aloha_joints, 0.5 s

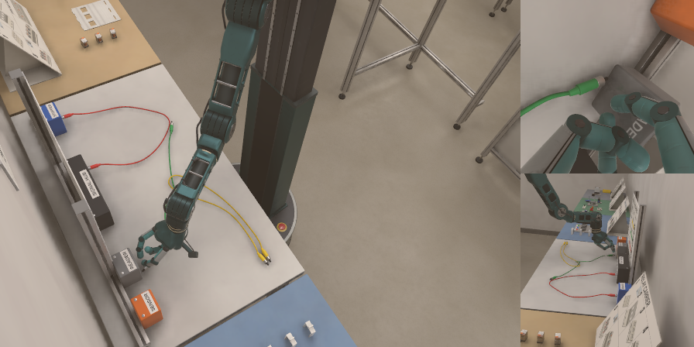R joints -29 28 59 -5 -80 39, 595 198 902, 74 -12 -67, 66 -10 75, 21, tips 0 28 103, 12 7 151, -12 7 151. Torso joints 811. Base. Camera 801 755 2256, -42 -35 -84, -75 65 10
[-0.508, 0.482, 1.029, -0.092, -1.399, 0.674, 0.14, 0.000, 0.028, 0.103, 0.012, 0.007, 0.151, -0.012, 0.007, 0.151, 0.811, 0.000, 0.000, 0.000]

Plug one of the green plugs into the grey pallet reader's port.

[-0.508, 0.482, 1.029, -0.092, -1.400, 0.674, 0.22, 0.000, 0.030, 0.107, 0.018, 0.011, 0.153, -0.019, 0.010, 0.153, 0.811, 0.000, 0.000, 0.000]
